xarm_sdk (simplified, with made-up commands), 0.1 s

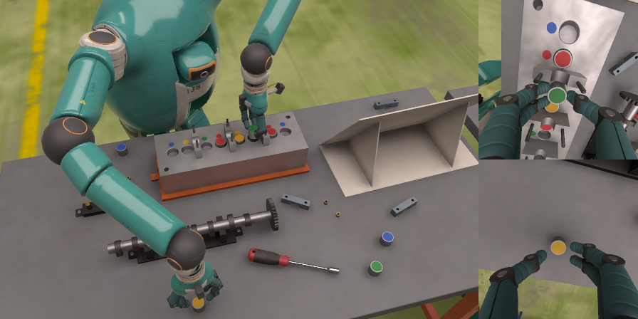R 522 -493 60, 0 0 -100, 43 90 0, 35, tips 0 -26 146, 12 26 147, -12 25 147. L 374 -57 139, 0 -1 -100, 86 -51 1, 23, tips 0 20 145, 12 -20 146, -12 -19 146. Base. Camera 811 -712 991, -37 50 -78, 81 59 -1
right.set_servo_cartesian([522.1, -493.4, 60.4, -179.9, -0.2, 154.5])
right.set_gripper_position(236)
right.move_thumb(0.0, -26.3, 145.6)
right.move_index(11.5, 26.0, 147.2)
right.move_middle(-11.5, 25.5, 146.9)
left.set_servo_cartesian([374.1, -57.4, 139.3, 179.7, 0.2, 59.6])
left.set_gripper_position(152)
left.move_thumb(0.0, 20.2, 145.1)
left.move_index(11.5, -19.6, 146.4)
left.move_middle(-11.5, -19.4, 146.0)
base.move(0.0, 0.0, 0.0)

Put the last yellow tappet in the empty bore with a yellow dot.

right.set_servo_cartesian([522.3, -494.5, 49.0, -180.1, 0.2, 154.5])
right.move_thumb(0.0, -26.1, 145.5)
right.move_index(11.5, 25.4, 147.1)
right.move_middle(-11.5, 25.1, 146.9)
left.set_servo_cartesian([373.0, -56.4, 130.7, 179.7, 0.2, 59.6])
left.set_gripper_position(53)
left.move_thumb(0.0, 12.7, 142.5)
left.move_index(11.5, -12.3, 144.4)
left.move_middle(-11.5, -13.8, 144.2)
